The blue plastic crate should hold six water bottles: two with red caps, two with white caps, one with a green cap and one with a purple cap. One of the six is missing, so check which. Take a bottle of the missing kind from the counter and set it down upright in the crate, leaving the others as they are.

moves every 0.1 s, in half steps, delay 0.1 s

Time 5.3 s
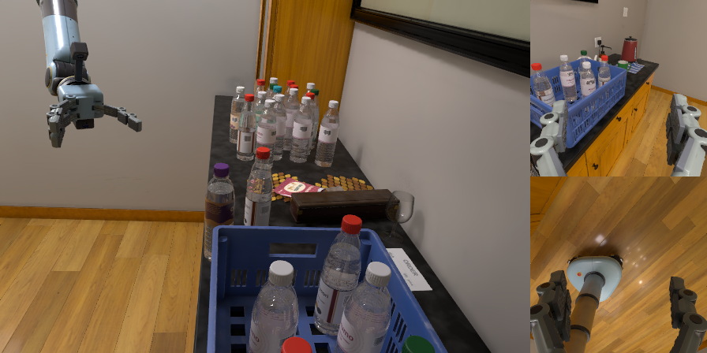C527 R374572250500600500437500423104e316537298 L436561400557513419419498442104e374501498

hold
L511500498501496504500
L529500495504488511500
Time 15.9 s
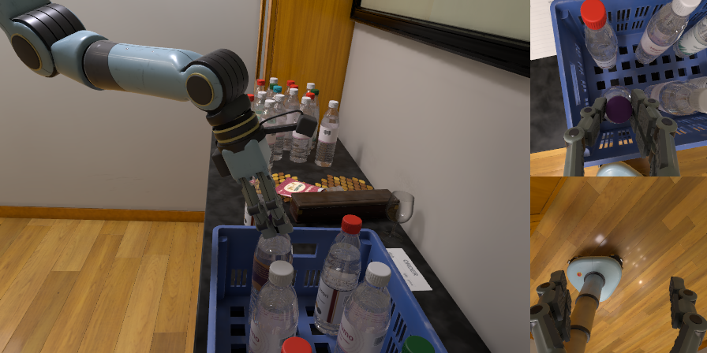C527 R374572250500600500437500423104e316537298 L510583375543590495488500401029e415528413

L496508499
L498508500
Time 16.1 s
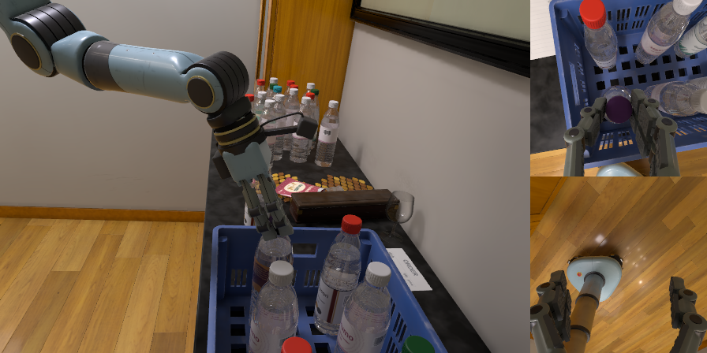C527 R374572250500600500437500423104e316537298 L510584375543590495488500401029e414529413

L498508502
L498508502
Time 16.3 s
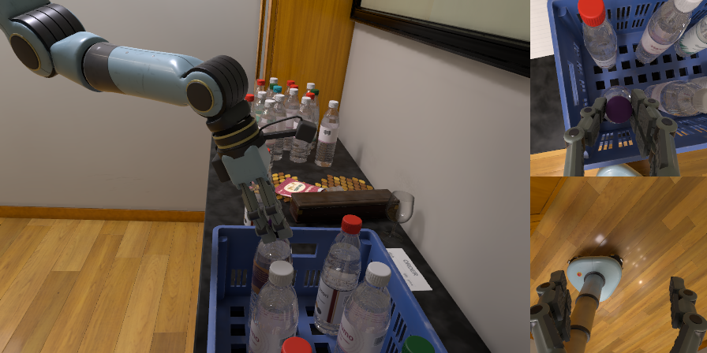C527 R374572250500600500437500423104e316537298 L510586375543590495488500401029e414529413

L498496500
L498496500
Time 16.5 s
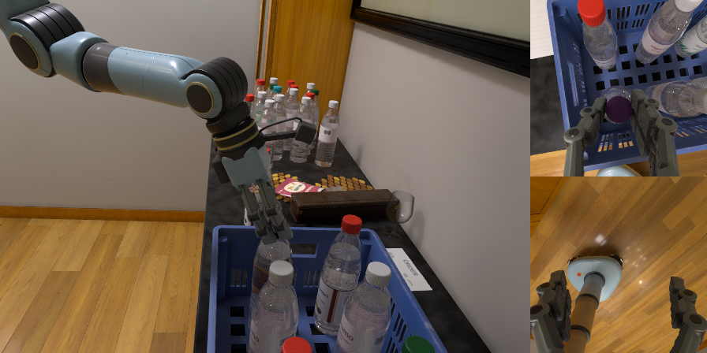C527 R374572250500600500437500423104e316537298 L510586375544590495488500401029e414529413

hold
hold
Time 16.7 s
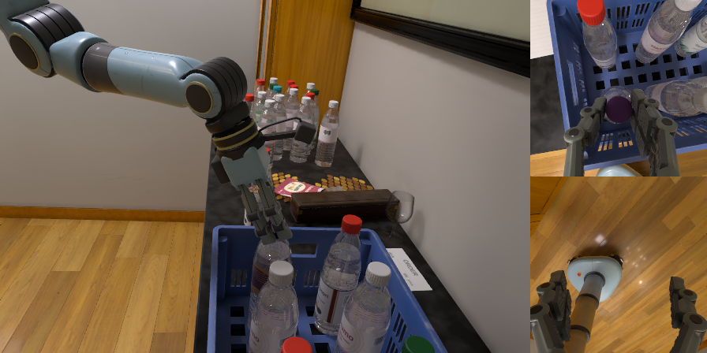C527 R374572250500600500437500423104e316537298 L510586375543590495488500401029e414529413

L498496502
hold
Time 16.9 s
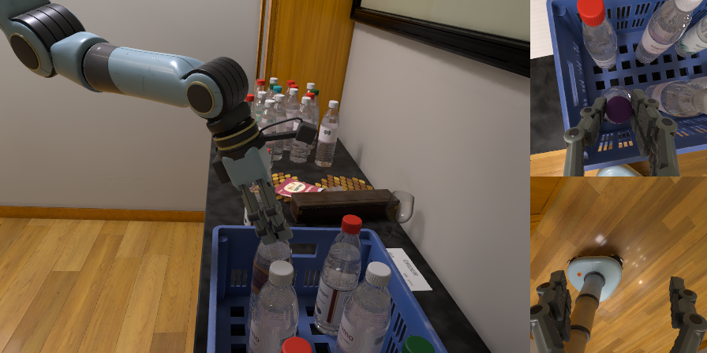C527 R374572250500600500437500423104e316537298 L510585375543590495488500401029e414529413

L500498502500500500529
hold
